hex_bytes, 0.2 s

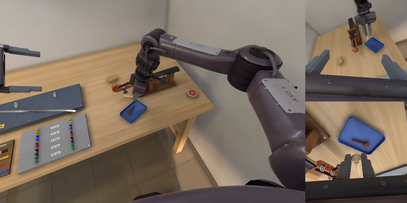R -80 529 445, -32 95 -1, -5 -3 -100, 20. L -369 313 365, 79 47 40, 20 43 -88, 110. Camera 634, 0 79 61, 100 0 0

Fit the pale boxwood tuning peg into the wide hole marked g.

80C7F482C83980D8DAFFF800800800800800800000
